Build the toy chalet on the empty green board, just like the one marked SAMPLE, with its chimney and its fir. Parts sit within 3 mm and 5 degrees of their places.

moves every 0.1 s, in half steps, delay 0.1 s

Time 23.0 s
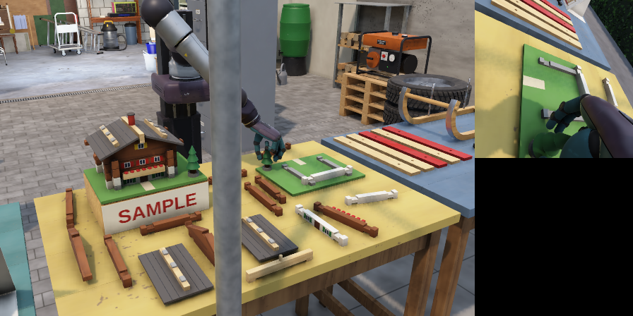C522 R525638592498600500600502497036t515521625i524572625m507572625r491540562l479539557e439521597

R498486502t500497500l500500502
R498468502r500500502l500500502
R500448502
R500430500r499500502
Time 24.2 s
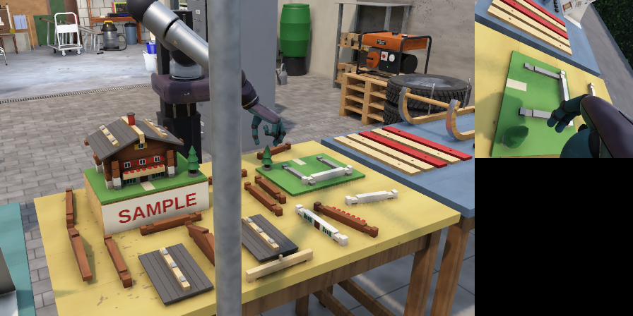C522 R521622576495600496600505505043t515518625i524576625m507576625r490540566l479539559e426521600

R463520374488480506500
R463520372488480506500
R463522370488480506500
R465522372486480506500
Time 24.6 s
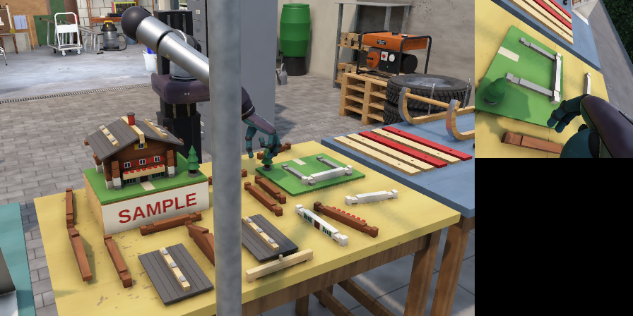C522 R515625554493599489598509516043t515518625i524576625m507576625r490540566l479539559e424534595

R465522372486480504500
R463522374486480504500
R463524372486480504500e538580474
R465526380486480504500
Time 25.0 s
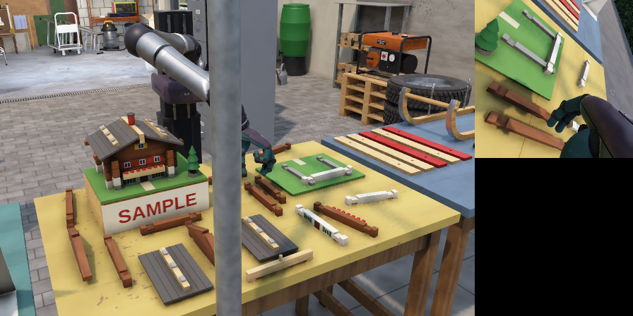C522 R509629532492598480595513527043t515518625i524576625m507576625r490540566l479539559e428546591

R469530390488482504500
R474530412490486504500
R482526438492490502500
R488518462
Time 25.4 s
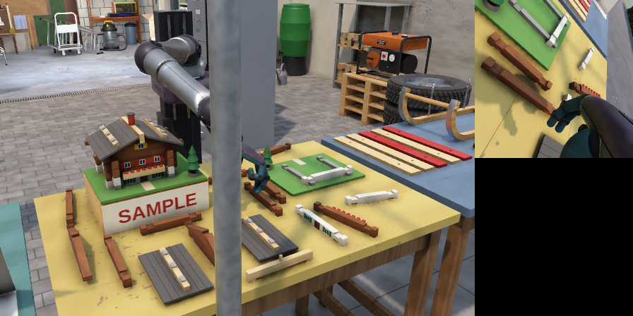C522 R504634516493596475592516535043t515518625i524576625m507576625r490540566l479539559e437557588

hold
hold
hold
hold
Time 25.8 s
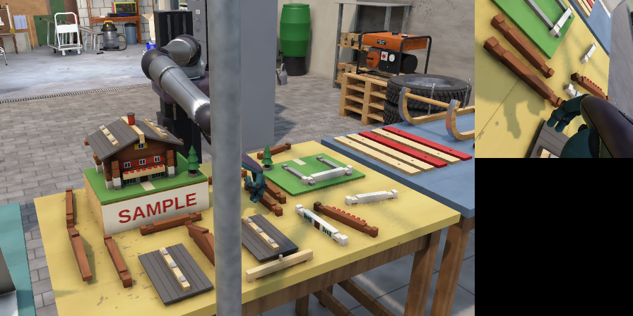C522 R503635513493596473592517535043t515518625i524576625m507576625r490540566l479539559e439559587

B501501500
B507505503
B518514508
B530524514
B538531518
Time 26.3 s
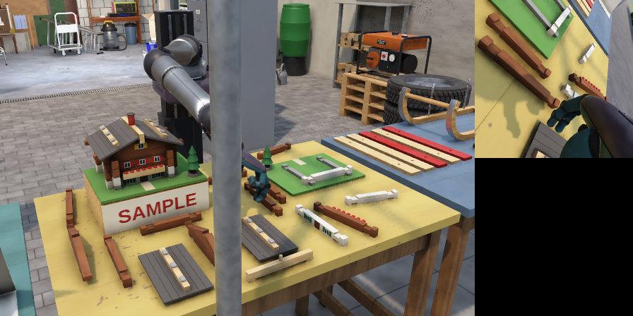C522 R514635511494596473591516537043t515518625i524576625m507576625r490540566l479539559e449559583

B543535520
B543535519
B538531517
B529524514
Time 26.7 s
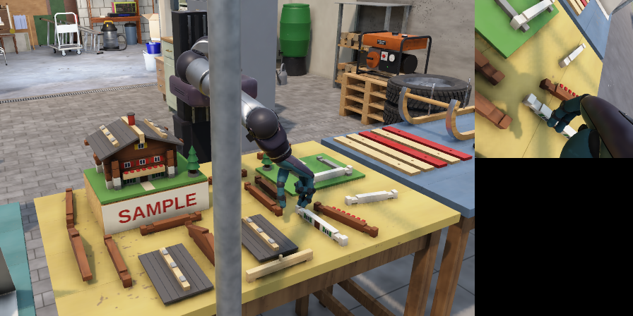C522 R546636504495596473589517542043t515518625i524576625m507576625r490540566l479539559e475559573

B518514509
hold
hold
hold
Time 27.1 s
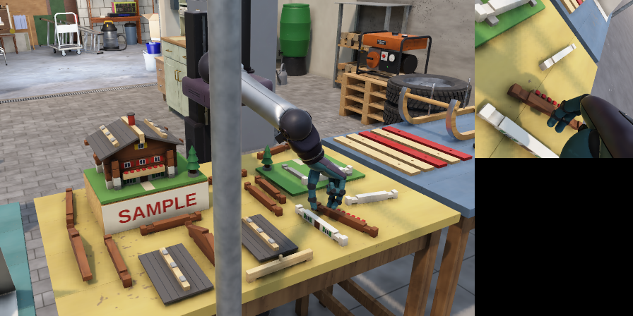C522 R554635503495596473588517544043t515518625i524576625m507576625r490540566l479539559e481558570

hold
hold
hold
hold
